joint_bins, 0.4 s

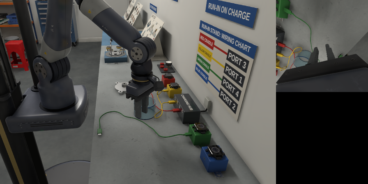R joints 34 28 96 0 56 10, 397 -229 962, 0 1 -100, -70 -71 0, 27. Torso joints 508. Base. Camera 305 -851 1379, 11 87 -47, 99 -13 0

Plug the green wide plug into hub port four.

142 100 170 128 115 171 62 128 128 128 128
